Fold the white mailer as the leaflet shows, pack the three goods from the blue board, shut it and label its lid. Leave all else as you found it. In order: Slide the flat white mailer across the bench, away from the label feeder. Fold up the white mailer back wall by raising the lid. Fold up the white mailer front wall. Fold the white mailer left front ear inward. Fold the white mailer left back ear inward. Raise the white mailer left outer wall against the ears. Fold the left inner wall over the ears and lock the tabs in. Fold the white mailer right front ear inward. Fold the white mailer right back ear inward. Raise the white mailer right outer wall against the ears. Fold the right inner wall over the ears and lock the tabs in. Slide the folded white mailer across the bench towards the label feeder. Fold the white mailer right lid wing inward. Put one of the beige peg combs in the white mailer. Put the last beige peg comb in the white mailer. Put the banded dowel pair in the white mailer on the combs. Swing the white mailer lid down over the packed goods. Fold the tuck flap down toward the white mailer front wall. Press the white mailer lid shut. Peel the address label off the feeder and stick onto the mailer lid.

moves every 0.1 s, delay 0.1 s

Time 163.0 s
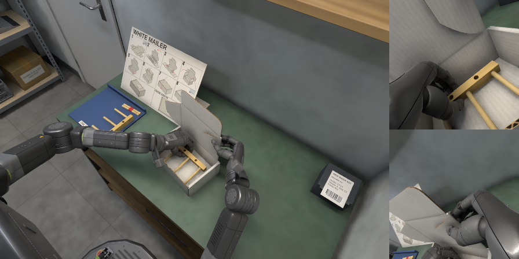C553 R520667360434526571573500568001t516539623i522555625m505555622r488555619l473553608e502699253 L494708374531595507420530449015t517469624i520437626m504441626r488444622l473444609e381680372

L491461491t499507500i500493499m500490499r500491500l500488500
L482455486t499508500i500491499m500488499r500486500l499486500e494482510
L470457489500499501500i500493500l500488500e485480513
L458464498499497502500r500492500l500492500
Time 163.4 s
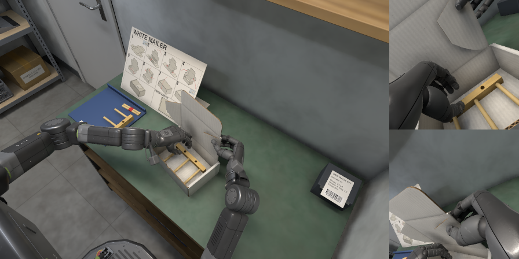C553 R520667360434526570573500568001t516539623i522555625m505555622r488555619l473553608e502699253 L491695371533594508420532449028t516475624i520431625m504432625r488435622l472433610e380676374

L447478511498496504500
L439490522498495506500i501500500
L435497530497494506500
L436500533497493506500e440485503
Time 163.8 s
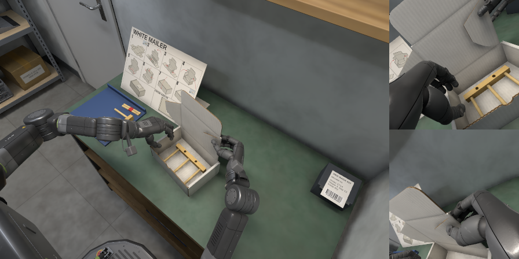C553 R520667360434526570573500568001t516539623i522555625m505555622r488555619l473553608e502699253 L471686374529595508422528445036t515478624i521428626m504428625r488428622l472425610e365670379

L440502537497493507500e444482500
L443503541497492508500e449483496
L445505544496492508500e454484493
L447508544496491508500e460484492
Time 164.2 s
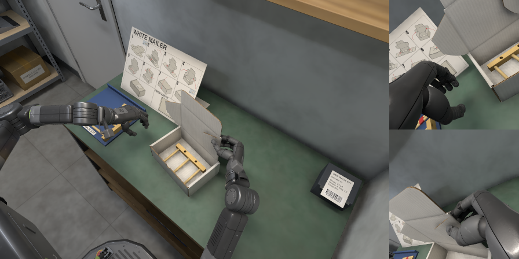C553 R520667360434526571573500568001t516539623i522555625m505555622r488555619l473553608e502699253 L447686388519598507425519436036t515478624i521428626m504428625r488427622l472425610e343664379

L450515538497491508500
L452520531497491509500
L455526524497491509500
L459527520497492508500
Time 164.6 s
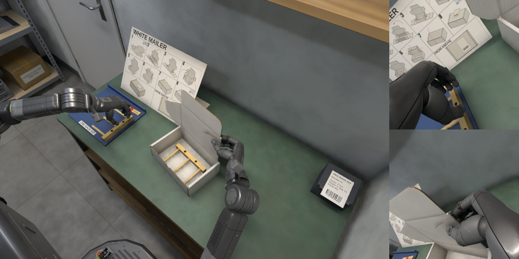C553 R520667360434526571573500568001t516539623i522555625m505555622r488555619l473553608e502699253 L426692404508600503432508427036t515478624i521428626m504428625r488427622l472425610e328659375

L474519511498495505500
L489507504
L499500499
hold
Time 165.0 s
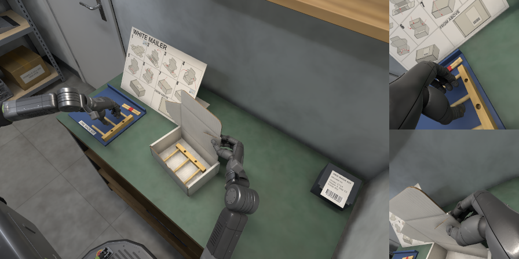C553 R520667360434526571573500568001t516539623i522555625m505555622r488555619l473553608e502699253 L414700409501600500438500422036t515478624i521428626m504428625r488427622l472425610e322658372

hold
Rt498517494i499490497m499492496 L500511500t500496501i500506500m500504501r500505500l500504500
Rt498515494i499491497 L500523501
Rt498514495m500493497r501498499 L499527500t500496500i500507499m500505500r500505500
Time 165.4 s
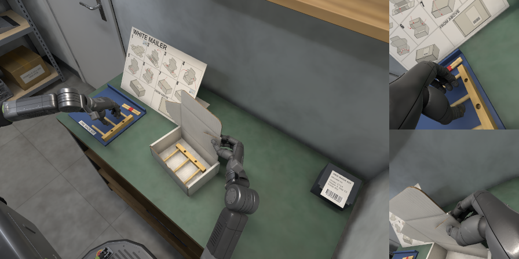C553 R520667360434526571573500568001t516539623i522555625m505555622r488555619l473553608e502699253 L414701409500600501438501422034t515478624i521429626m504428625r488428622l472426610e322658372

Ri499492497m501494497l500501501 L500519500t500495500i500507500m500506500r500505500l500505500
L500509499t500495500i500506500m500506500r500505500l500505500
Rr500499500 L500503499i500505500m500505500r500505500l500505500
Ri499493497m500495498 Lt500495500i500506500m500506500r500505500l500506500
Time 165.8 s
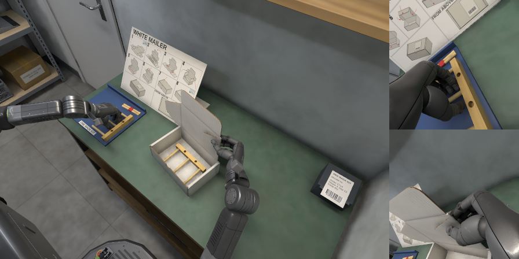C553 R520667360434526571573500568001t516538624i522555625m504555623r489555619l473554609e502699253 L414710410500600500438501422021t515473625i521438626m504435626r488435622l472432610e322661372

Lt500494500i500506500m500506500r500505500l500506500
Lt500493500i500506500m500506500r500505500l500506500
Lt500492499i500507499m500506499r500505500l500506500
Lt500492499m500506499r500505500l500506500
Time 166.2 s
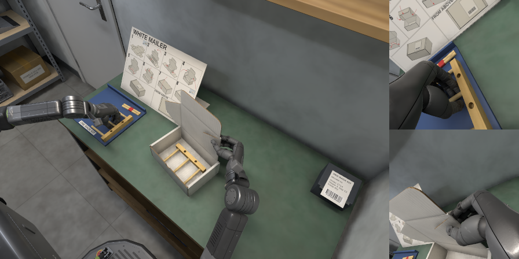C553 R520667360434526571573500568001t516539624i521555625m504555623r488555619l473554609e502699253 L414709409500600500438501422011t515469625i521444626m504442626r488441622l472439610e322661372

Lt500496499i500501500m500505500r500505500l501506500
Lt501489497i499504498m500501499r500507500l501507499
L500499500t502481494i499508497m500502498
L499490500t502475491i499511495m500503497r500503499
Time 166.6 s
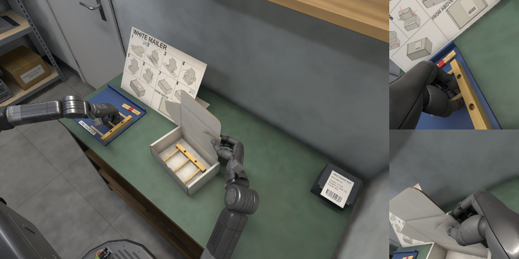C553 R520667360434526571573500568001t516539624i521555625m504555623r488555619l473554609e502699253 L414709409500600500438500422006t515467625i521447626m504446626r487448622l473448609e322661372

L500479500t502477491i499512495r500504498
Rt498513495 L500471499t501478492i498514495m500505498r501504498
L500472499
L500481499i498515494
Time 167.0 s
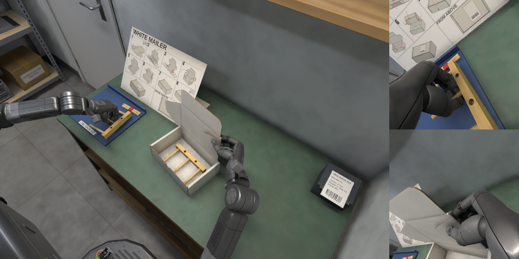C553 R520667360434526571573500568001t516539624i521555625m504555623r488555619l473554609e502699253 L414702410500600500438500422004t516465625i521445626m504446625r487449622l473450609e322659372

L500491499r500502499
hold
hold
hold
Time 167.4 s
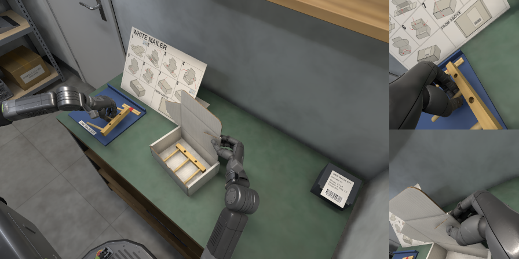C553 R520667360434526571573500568001t516539623i521555625m504555623r488555619l473554609e502699253 L414699410500600500438501422004t516465625i519446626m504447625r487450622l473450609e322658372

Lt500479492
hold
hold
L500499500
Lt499480493i501515494
L500499499
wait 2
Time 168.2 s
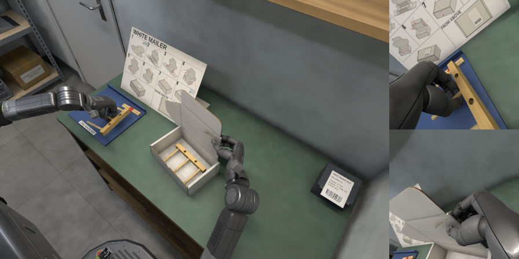C553 R520667360434526571573500568001t516539623i521555625m504555623r488555619l473554609e502699253 L414699410500600500438500422004t516465625i522446626m504446625r487449622l473450609e322658372

L510492496501510500500
L521486493502520500500
L529482491503525500500e517498509
L529483491503526501500
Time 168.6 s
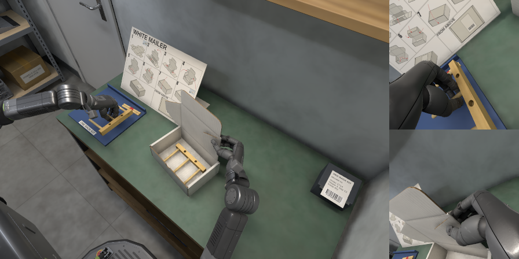C553 R520667360434526571573500568001t516539623i521555625m504555623r488555619l473554609e502699253 L418696409500600502428501430004t515466625i523447626m504447625r487449622l473450609e324658373

L527484490503526500500t498478492i497513495r501504498
L526486488502526500500
L525488486502526500500
L524489484503526500500t499479492i499514494
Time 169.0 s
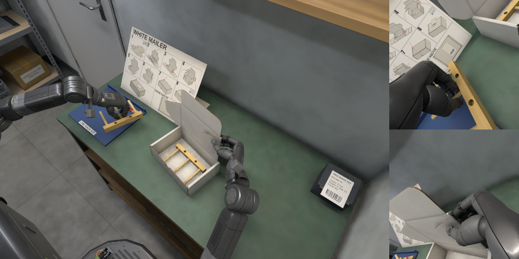C553 R520667360434526571573500568001t516539623i521555625m504555623r488555619l473554609e502699253 L429691405501600505408503460004t515465625i520446626m504446625r487449622l473450609e331658377

L523492483503526500500
L523494481503526500500
L522495480502525500500
L522495480502525500500
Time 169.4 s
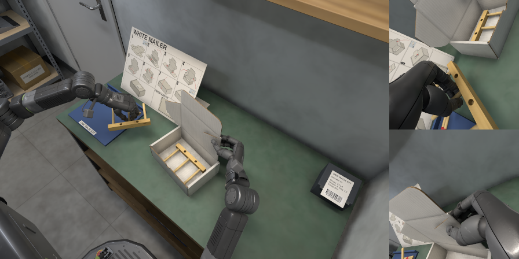C553 R520667360434526571573500568001t516539623i521555625m504555623r488555619l473554609e502699253 L439688399503600508400503495004t515465625i519446626m504446625r487449622l473450609e340659379

L522496479502526500500
L523496479503526500500
L525496477503526500500
L529496476503526500500e538498503
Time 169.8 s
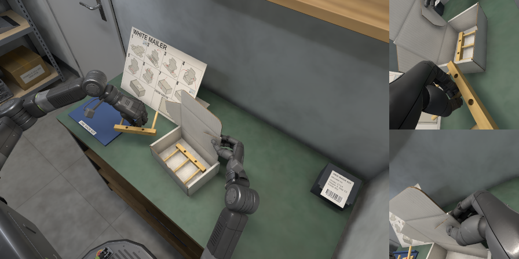C553 R520667360434526571573500568001t516539623i521555625m504555623r488555619l473554609e502700253 L448686391506599510405503530004t515465625i519446626m504446625r487449622l473450609e351661381

L536497472503526500500e545497501
L541497469503524500500e552496498
L546498466502521501500e556497494
L549499466502519501500t498480492i500515493m500504498r501502499e558496490
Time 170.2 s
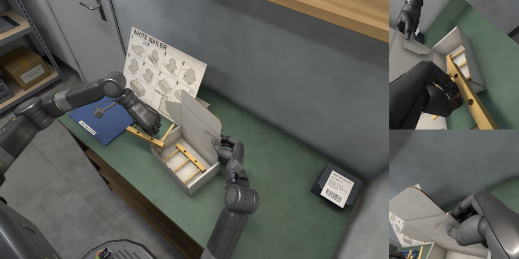C553 R520667360434526571573500568001t516539623i521555625m504555623r488555619l473554609e502699253 L462686381509599511421501562004t515465625i519446626m504446625r487449622l473450609e368660382

L550500466502517500500e558495486
L548502467502516500500e555495482
L536515475501512499500e541502484
L523531483501508499500
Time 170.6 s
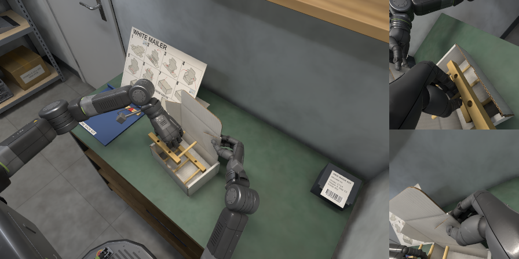C553 R520667360434526571573500568001t516539623i521555625m504555623r488555619l473554609e502699253 L484686366511599511441498581004t513465624i519447625m504446625r488449622l473450609e395658375

L510541493
L503541498
L499534500500500500500
L498524500
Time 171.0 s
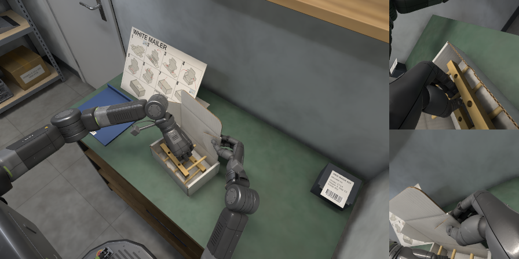C553 R520667360434526571573500568001t516539623i521555625m504555623r488555619l473554609e502699253 L488700363512599511445498583004t513465624i519447625m504446625r488449622l473450609e397664372

L499511500
hold
hold
hold
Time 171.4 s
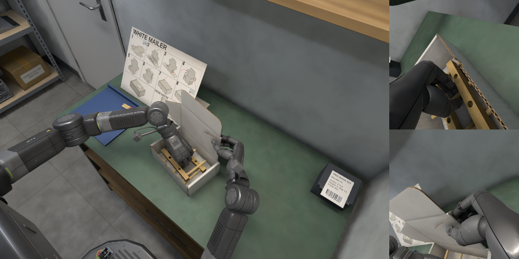C553 R520667360434526571573500568001t516539623i521555625m504555623r488555619l473554609e502699253 L488707363512599511445498583004t513465624i519447625m504446625r488449622l473450609e396667371

hold
hold
L498498500
hold
hold
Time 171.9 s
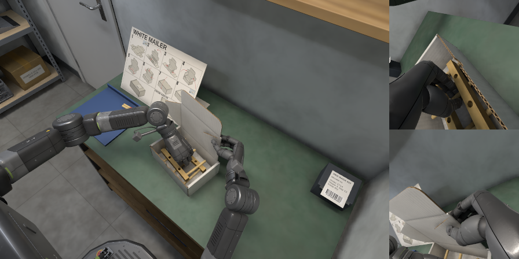C553 R520667360434526571573500568001t516539623i521555625m504555623r488555619l473554609e502699253 L488707363512599511445498583004t513465624i519447625m504446625r488449622l473450609e396667371

hold
Lt500489497i501508497m500502499r500501499
Lt500501500i500501500m500501500r500501500
Li500499500m500499500r500499500l500499500
Lt500501500i499498500m500498500r500498500l500498500
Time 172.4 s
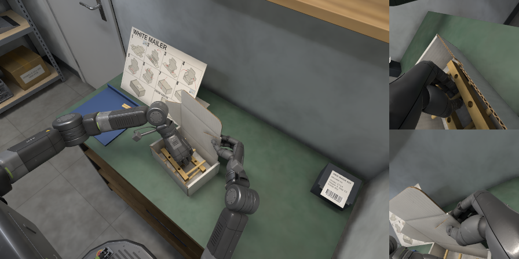C553 R520667360434526571573500568001t516539623i521555625m504555623r488555619l473554609e502699253 L488707363512599511445498583007t514468625i519446626m503446625r488449622l473450609e396667371

Lt500501500i499498500m500497500r500497500l500497500
Lt500502500i499497500m500497500r500497500l500496500
Lt500507499i500490499m500491500r501492499l500489500
Lt501511500i502486500m500487500r500488500l499484501
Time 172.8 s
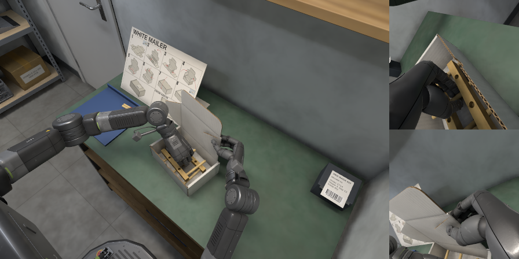C553 R520667360434526571573500568001t516539623i521555625m504555623r488555619l473554609e502699253 L488707363512599511445498583011t513469625i518443626m503443625r488445622l473446609e396667371

Lt501515500i502482500m501487500r500484500l500483501
Lt501511500i502486500m500485500r499482501l500487501
Lm500490500l500488500
Li501497500l500491499
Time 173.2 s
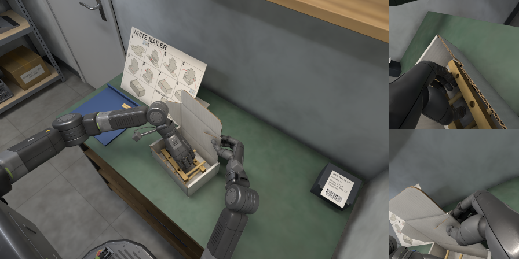C553 R520667360434526571573500568001t516539623i521555625m504555623r488555619l473554609e502699253 L488707363512599511445498583045t515484625i520423625m504424625r487424622l472425610e396667371

hold
hold
L499498500
hold
L499487499
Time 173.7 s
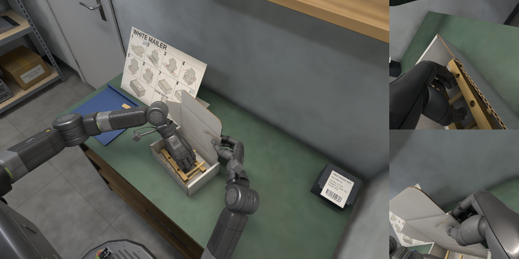C553 R520667360434526571573500568001t516539623i521555625m504555623r488555619l473554609e502699253 L488707363512599511445498583048t515485624i521422625m504422625r487422622l472419609e396667371

L499470499
L495455502500498500500e499477508
L489451506499495500500
L476460515499489500500
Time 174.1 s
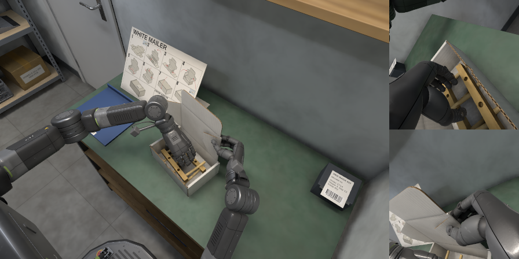C553 R520667360434526571573500568001t516539623i521555625m504555623r488555619l473554609e502699253 L487694364512599511443497582048t515485624i521422625m504422625r487422622l472419609e395660374

L460477525498481500500
L449491533498476500500
L445497535497473499500
L448498534497474499500e437501509
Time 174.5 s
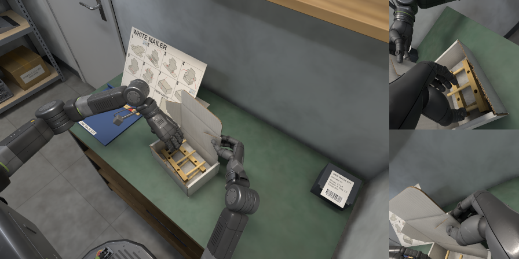C553 R520667360434526571573500568001t516539623i521555625m504555623r488555619l473554609e502699253 L474686372509599511427499568048t515485624i521422625m504422625r487422622l472419609e380660379

L452498534497474500500
L458500534497474500500
L464501535497473500500
L467502536498473500500
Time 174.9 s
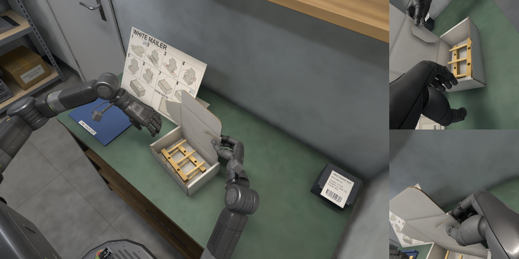C553 R520667360434526571573500568001t516539623i521555625m504555623r488555619l473554609e502699253 L455686386507599510407502537048t515485624i521422625m504422625r487422622l472419609e357660382

L470502536498473500500
L472503535497474500500
L474503536497474500500
L475504535498474500500
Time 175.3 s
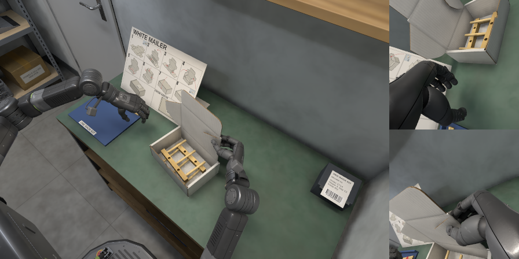C553 R520667360434526571573500568001t516539623i521555625m504555623r488555619l473554609e502699253 L442687400503600508400503501048t515485624i521422625m504422625r487422622l472419609e344659380

L477507534498473500500e484495497
L481510531498474500500
L484512530498474500500
L487514527498474500500
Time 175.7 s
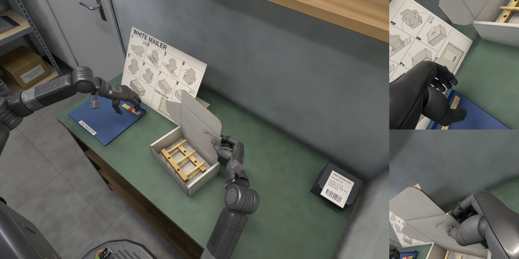C553 R520667360434526571573500568001t516539623i521555625m504555623r488555619l473554609e502699253 L433690414501600505407503464048t515485624i521422625m504422625r487422622l472419609e338658379

L488515527498473500500
L489516526498473500500
L489517526498473500500
L492513520499479499500
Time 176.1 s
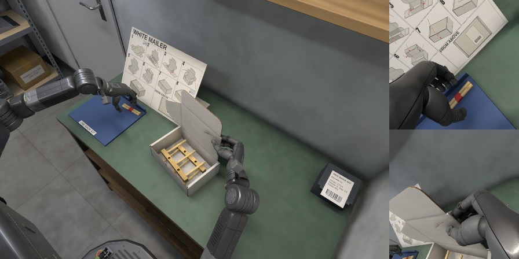C553 R520667360434526571573500568001t516539623i521555625m504555623r488555619l473554609e502699253 L428696425500600502426501433048t515485624i521422625m504422625r487422622l472419609e338660379

L496506510499489500500
L499500502500497500500
hold
hold
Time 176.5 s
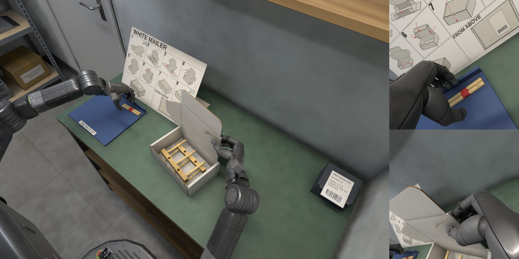C553 R520667360434526571573500568001t516539623i521555625m504555623r488555619l473554609e502699253 L426700431500600500440500420048t515485624i521422625m504422625r487422622l472419609e340661379

hold
hold
hold
L501499499
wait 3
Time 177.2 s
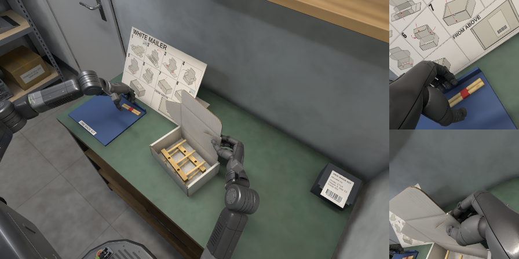C553 R520667360434526571573500568001t516539623i521555625m504555623r488555619l473554609e502699253 L426700431500600500440500420048t515485624i521422625m504422625r487422622l472419609e340661379

L500507498
L500516498500501500500
L499520498
L499516499
L500513499
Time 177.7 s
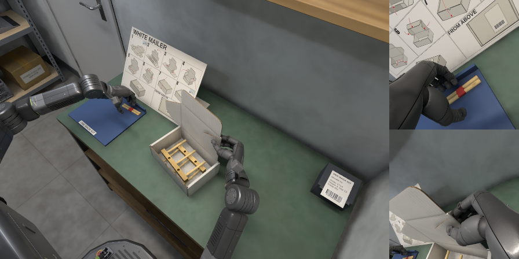C553 R520667360434526571573500568001t516539623i521555625m504555623r488555619l473554609e502699253 L426705431500600500439500421048t515485624i521422625m504422625r487422622l472419609e339663378

L500511499
L499509499
L499509499m501498501
hold
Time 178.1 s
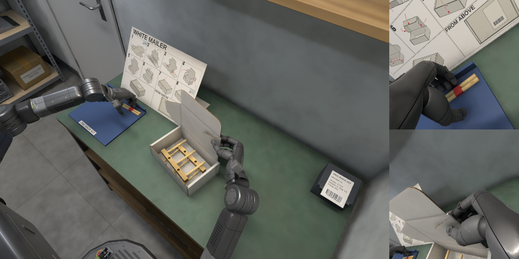C553 R520667360434526571573500568001t516539623i521555625m504555623r488555619l473554609e502699253 L426708431501600502439502421047t515485624i521422625m503423624r487422622l472419609e339664378

hold
hold
Rt497511496m501496498r500500499 Lt500494500i500505500m500503501r500506500l500506500
Rt498510497m501497499r499500500
Rt498509497i499493498r500501500 Li500505500m500503501r500506500l500506500
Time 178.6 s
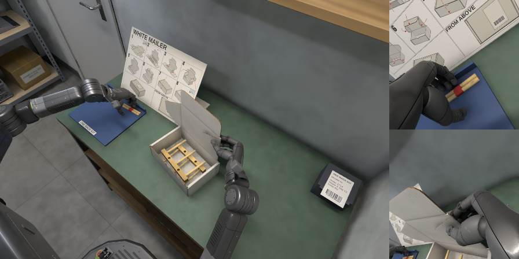C553 R520667360434526571573500568001t516539624i521555625m504555623r488556619l473554609e502699253 L426708431502600503439503421043t515482624i521425625m504424625r487425622l472422609e339665378

Rt498508497i500494498m500498500r500502501 Lt500496500i500505500m500504501r500506500l500506500
Ri500493498r500503502 Lt500496500i500505500m500504500r500506500l500506500
Lt500496500i500505500m500505500r500506500l500506500
Lt500496500i500505500r500506500l500505500
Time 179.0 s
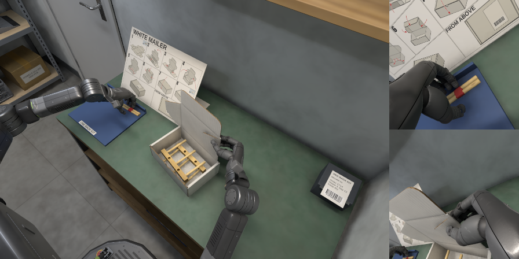C553 R520667360434526571573500568002t516538624i522555625m505555624r488557620l473554609e502699253 L426708431502600503439503421035t515478624i521430626m504425625r487431622l472429609e339665378

Lt500495500i500505500r500506500l500505500
Lt500495500i500506500r500506500l500505500
Rt498508497i499494497r500499500 Lt500495500i500506500m501504500r500506499l500505500
Ri499494498 Lt500495500i500499500m500504501r500506499l500505500
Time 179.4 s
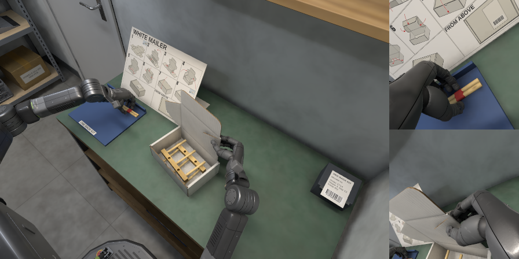C553 R520667360434526571573500568002t516538624i522555626m505555624r488559621l473554609e502699253 L426709431501600502439502421024t515472625i521436626m504431625r487439622l472435609e339665378

Lt500499500r500506500l500505500
Rt498508498 Lm500505500r501500500l500505500
Lm500506500l500505500
Lm500506500l500505500
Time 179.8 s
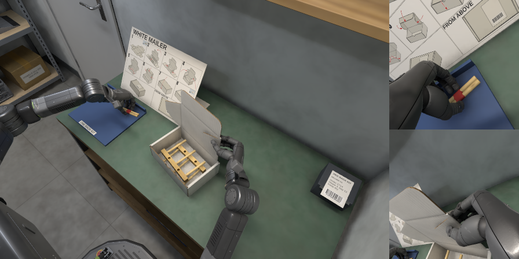C553 R520667360434526571573500568002t516538624i521555626m505555624r488558621l473554609e502699253 L426709431500600500439500421022t515472625i521436626m504435626r487444622l472442609e339665378

Lm500505500r500499500
Lm500506500
Lm500506500
Lt500493498i500503499m500501499r500501500l500496500
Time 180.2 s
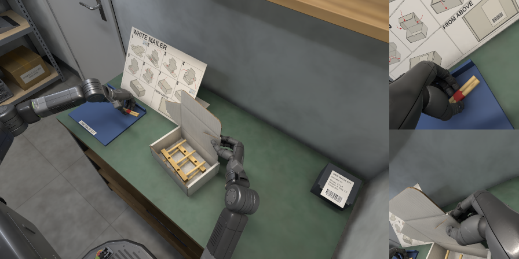C553 R520667360434526571573500568002t516538624i521555626m505555624r488558621l473554609e502699253 L426710431500600500439500421019t515472625i521435626m504441626r488442622l472446609e340665378

Lt501488497i500505498
Lt501484496i500507498m500501498r500502499
Lt501487497i500505499m500503499
Lm501504498
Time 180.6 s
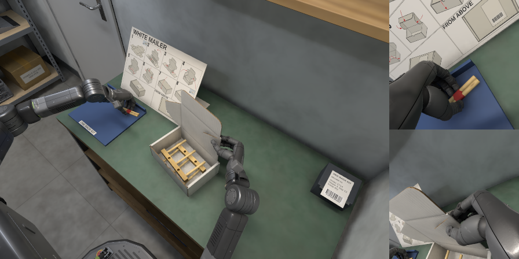C553 R520667360434526571573500568002t516538624i521555626m505555624r488558621l473554609e502699253 L426710431500600500439500421016t515470624i521437625m504440625r488443622l472443609e340665378

Li500506499
hold
hold
hold
hold
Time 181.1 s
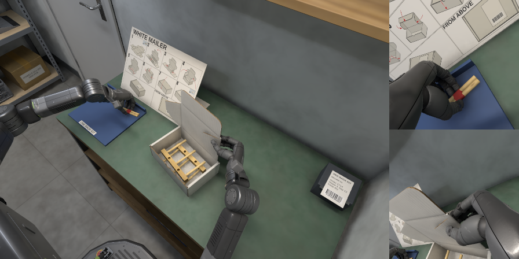C553 R520667360434526571573500568002t516538624i521555626m505555624r488558621l473554609e502699253 L426710431500600500439500421016t515470624i521437625m504440625r488443621l472442609e340665378

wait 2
L500495499
L500485499
L500474499
L499470499e499487503
L499475499
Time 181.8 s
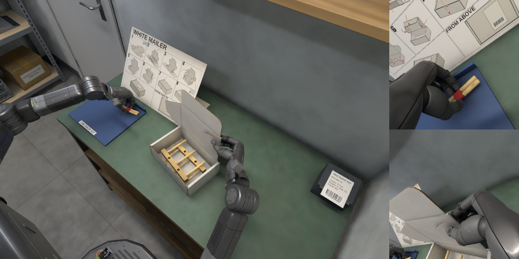C553 R521667360434526571573500568002t516538624i521555626m505555624r488558621l473554609e502699253 L426705431500600500439500421016t515469624i521437626m504440625r488443621l472442609e340663378

Rt499508497r500499500
L500496499
hold
hold
L509486479500504500500
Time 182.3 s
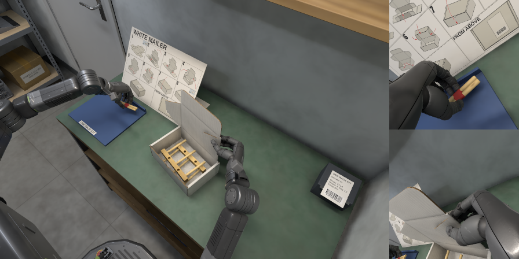C553 R520667360434526571573500568002t516538624i521555626m505555624r488557621l473554609e502699253 L426699431500600500439500421016t515469624i521437626m504440625r488443621l472442609e339660379

L518475458500508500500
L525470445501510500500
L528476444500510500500
L535482444500511500500e522498506
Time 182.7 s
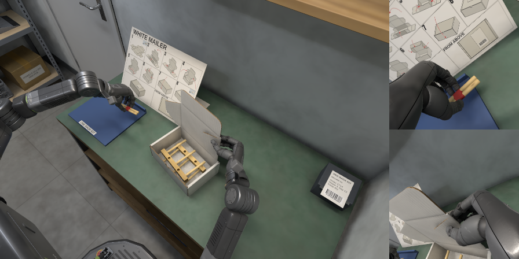C553 R520667360434526571573500568002t516538624i521555626m505555624r488557621l473554609e502699253 L432692418500600501433501426016t515469624i521437626m504440625r488443621l472442609e340659379

L540488445499511500500e531500506
L544492446500511500500e538500506
L546494448500510500500e544502504
L550496454500509500500
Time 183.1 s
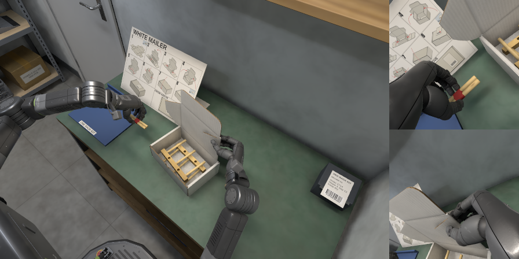C553 R520667360434526571573500568002t516538624i521555626m505555624r488557621l473554609e502699253 L447686396500600501422501437016t515469624i521437626m504440625r488443621l472442609e351659382

L554496461499508500500
L558497470499506500500
L559500475500505500500
L557506479501504500500
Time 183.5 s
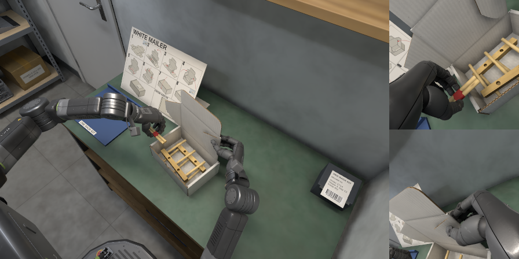C553 R520667360434526571573500568002t516538624i521555626m505555624r488557621l473554609e502700253 L471685380500600500416500446016t515469624i521437626m504440625r488443621l472442609e379660380

L550515481500503499500
L531528489500502499500e524510488
L512539496e505516493
L500537501
